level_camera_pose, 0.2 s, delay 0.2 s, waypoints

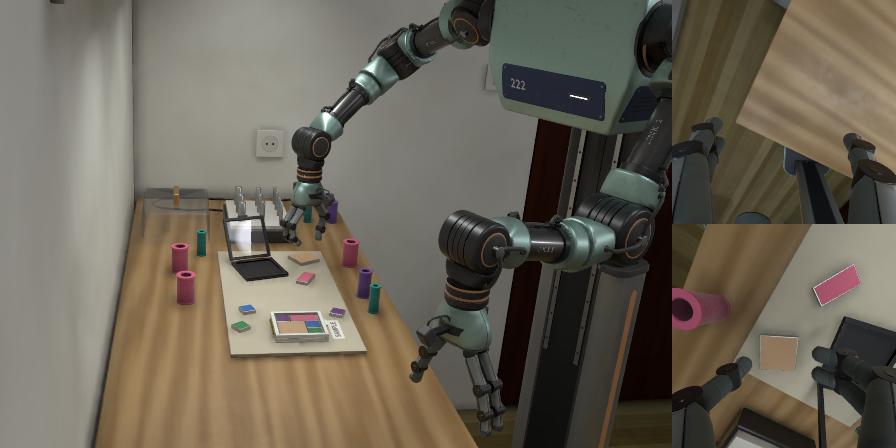R -26 645 1744, 1 100 -1, -69 0 -72, 62, tips 0 -43 143, 12 36 137, -12 36 137. L 206 572 948, 0 100 0, -60 0 80, 126, tips 0 75 145, 12 -74 147, -12 -74 147. Base. Camera 717, 2 33 95, 100 -7 0
R494661686501600499431500428062t500500500i500500500m500500500 L552643487500600500440500580126t500500500i500500500m500500500 B500500500

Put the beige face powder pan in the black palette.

R493669690500600500424500435058t500505495i500500499m500500499
